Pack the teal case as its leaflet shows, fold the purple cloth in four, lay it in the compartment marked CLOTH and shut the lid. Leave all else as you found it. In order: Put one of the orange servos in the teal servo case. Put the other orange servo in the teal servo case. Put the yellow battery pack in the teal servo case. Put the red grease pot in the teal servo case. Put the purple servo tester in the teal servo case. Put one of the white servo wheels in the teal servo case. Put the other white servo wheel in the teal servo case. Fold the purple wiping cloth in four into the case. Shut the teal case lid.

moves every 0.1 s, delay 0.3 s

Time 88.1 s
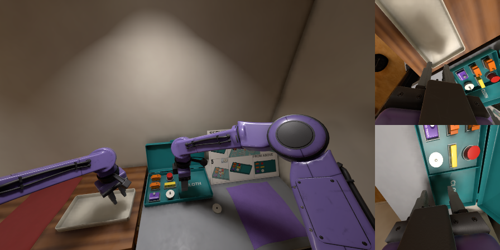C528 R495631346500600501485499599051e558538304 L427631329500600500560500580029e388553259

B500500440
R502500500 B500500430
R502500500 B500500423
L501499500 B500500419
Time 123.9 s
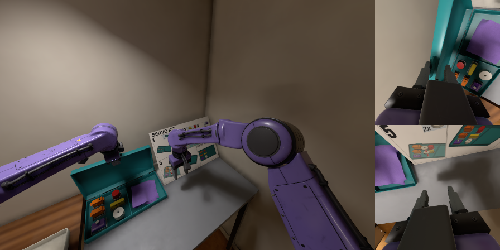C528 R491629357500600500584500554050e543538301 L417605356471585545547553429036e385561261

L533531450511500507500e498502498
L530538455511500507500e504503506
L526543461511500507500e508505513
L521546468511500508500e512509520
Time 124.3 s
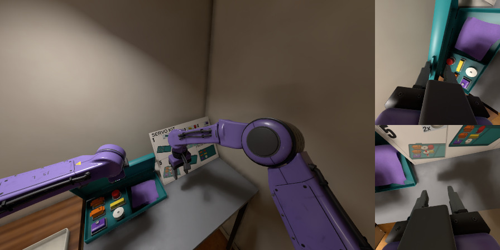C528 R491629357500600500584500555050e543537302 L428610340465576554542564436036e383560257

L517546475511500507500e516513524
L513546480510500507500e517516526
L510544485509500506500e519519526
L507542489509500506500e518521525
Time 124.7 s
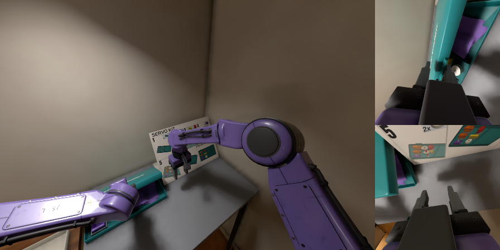C528 R491629357500600500584500554050e543537302 L435623328459566563536575445036e386562262

L505538493508500505500
L503534496507500505500
L504525495
L506514492500500500500
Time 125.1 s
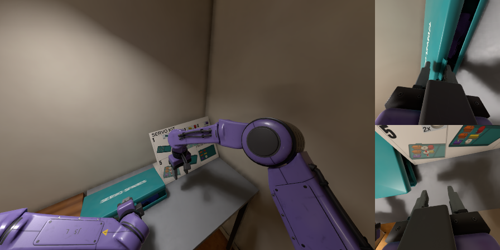C528 R491629357500600500584500554050e543537301 L439637323455556569531583453036e392568270

L508501488494500496500
L509492485488500492500
L508482487484500490500e482486482
L505474491482500488500
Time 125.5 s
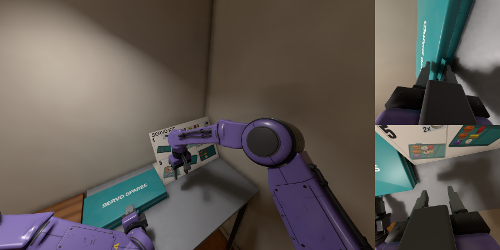C528 R491629357500600500584500554050e543537301 L440645321453552572529586457036e395572273

L501466499481500488500
L496461506481500487500
L493457512482501488500e477485470
L490456515483501488500e482488474
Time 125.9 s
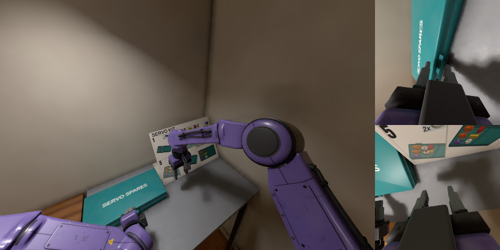C528 R491629357500600500584500555050e543538301 L442640318459567562537574444036e389567267

L490458516484501489500e488491481
L490464515486500490500e493492487
L493474512490500492500
hold
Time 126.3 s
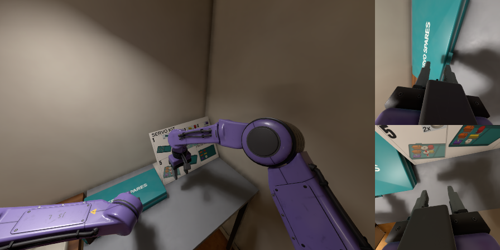C528 R491629357500600500584500554050e543537302 L440627321469583547545556431036e383562258

L498493503497500498500
hold
hold
hold
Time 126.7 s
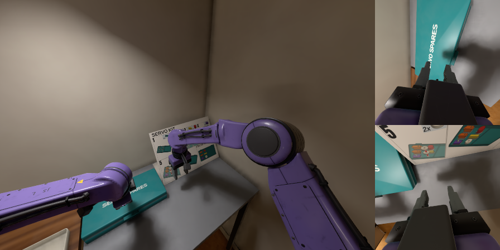C528 R491629357500600500584500554050e543537301 L438619325477590538549544425036e382561256

hold
hold
hold
hold
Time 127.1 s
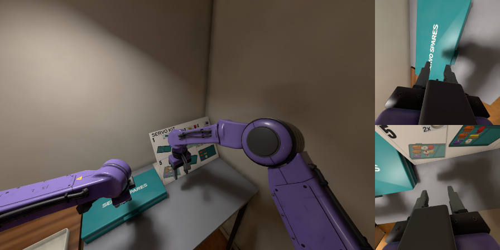C528 R491629357500600500584500554050e543537301 L438618325477590537549544425036e382561256

hold
hold
hold
hold
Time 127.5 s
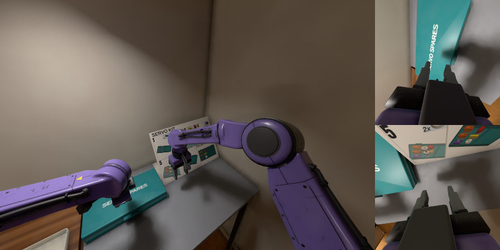C528 R491629357500600500584500554050e543537301 L438618325476590537549544425036e382561256

hold
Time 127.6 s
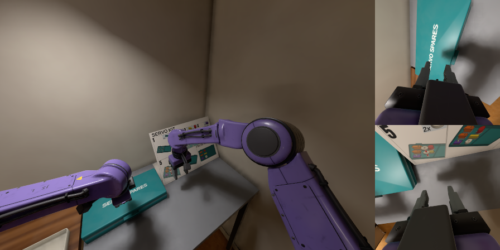C528 R491629357500600500584500554050e543537301 L438618325476590537549544425036e382561256

hold
hold
hold
hold
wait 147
done
